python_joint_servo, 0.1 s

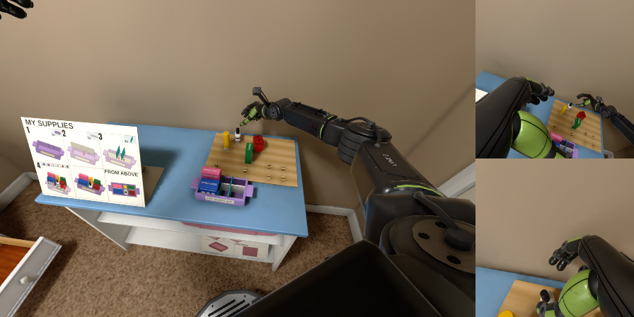R joints 64 45 -75 53 76 -22 59, 712 -358 907, 40 56 -73, 81 -58 0, 55, tips 15 11 125, 24 81 126, 6 80 126, -10 40 66, -22 39 60. L joints 100 38 -40 96 95 -90 82, 440 81 1391, -12 -77 -62, -99 7 11, 96, tips 15 12 123, 21 -106 124, 4 -106 125, -13 -107 122, -28 -104 102. Torso joints 455. Base. Head -25 48. Camera 95 -35 1422, 60 -29 -75, -43 -90 0
right.servo_j([1.121, 0.783, -1.305, 0.924, 1.332, -0.389, 1.026])
right.gripper.move(0.055)
right.move_thumb(0.015, 0.011, 0.125)
right.move_index(0.024, 0.081, 0.126)
right.move_middle(0.006, 0.080, 0.126)
right.move_ring(-0.010, 0.040, 0.066)
right.move_little(-0.022, 0.039, 0.060)
left.servo_j([1.743, 0.664, -0.690, 1.683, 1.664, -1.564, 1.427])
left.gripper.move(0.096)
left.move_thumb(0.015, 0.012, 0.123)
left.move_index(0.021, -0.106, 0.124)
left.move_middle(0.004, -0.106, 0.125)
left.move_ring(-0.013, -0.107, 0.122)
left.move_little(-0.028, -0.104, 0.102)
torso.move(0.455)
base.move(0.000, 0.000, 0.000)
head.move(-0.443, 0.839)

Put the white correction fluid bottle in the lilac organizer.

right.servo_j([1.091, 0.703, -1.327, 0.797, 1.428, -0.318, 0.909])
right.gripper.move(0.039)
right.move_thumb(0.015, 0.021, 0.125)
right.move_index(0.024, 0.076, 0.126)
right.move_middle(0.007, 0.074, 0.126)
right.move_little(-0.021, 0.039, 0.060)
left.servo_j([1.742, 0.664, -0.690, 1.684, 1.665, -1.564, 1.427])
